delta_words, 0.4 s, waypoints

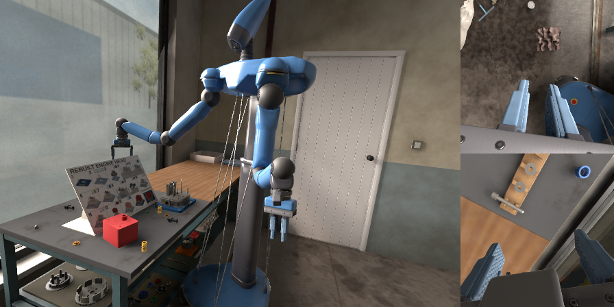R -678 322 1381, 1 100 0, -92 0 -39, 94. L 189 374 658, 2 98 -18, -84 11 53, 24. Base. Camera 527, 1 17 99, 100 -8 0

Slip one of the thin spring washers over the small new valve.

R right 10 down 56 near 31 tipnear 3 ccw 10 tipright 3 close 50 L left 3 up 1 tipaway 0 B501500500
